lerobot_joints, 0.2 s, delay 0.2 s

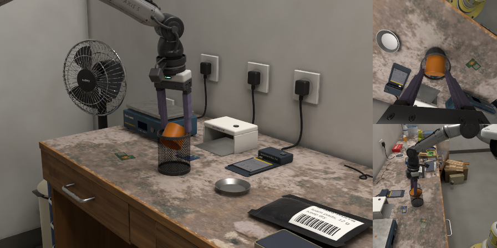R joints -31 44 14 62 6 55 -39, 495 324 113, 5 12 -99, -92 38 0, 54. Camera 646 -822 448, -11 96 -28, 99 11 0
{"j1.pos": -31.3, "j2.pos": 43.7, "j3.pos": 13.9, "j4.pos": 61.9, "j5.pos": 5.8, "j6.pos": 54.5, "j7.pos": -39.3, "grip.pos": 68}

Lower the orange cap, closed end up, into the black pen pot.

{"j1.pos": -27.9, "j2.pos": 34.4, "j3.pos": 20.3, "j4.pos": 71.8, "j5.pos": 19.6, "j6.pos": 39.7, "j7.pos": -53.2, "grip.pos": 65}
